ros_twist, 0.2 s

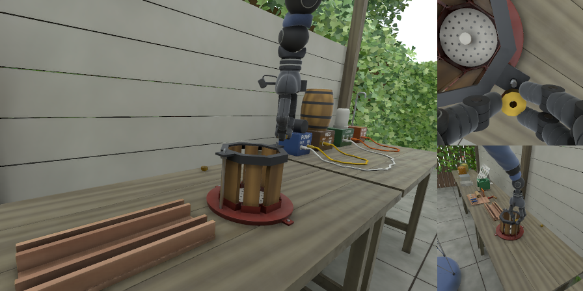R 418 -754 205, 0 -5 -100, -7 -100 5, 15, tips 0 -19 176, 15 19 178, -15 19 178. Base. Camera 409 -43 297, 27 -94 -20, -96 -29 6

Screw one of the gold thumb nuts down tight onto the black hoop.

twist: {linear: {x: 0.029, y: -0.008, z: -0.009}, angular: {x: 0.01, y: 0.00, z: 0.50}}
gripper: {position: 0.001}
thumb: {thumb_x: 0.000, thumb_y: 0.000, thumb_z: 0.000}
index: {index_x: 0.000, index_y: 0.000, index_z: 0.000}
middle: {middle_x: 0.000, middle_y: 0.000, middle_z: 0.000}
cmd_vel: {linear: {x: 0.000, y: 0.000}, angular: {z: 0.00}}
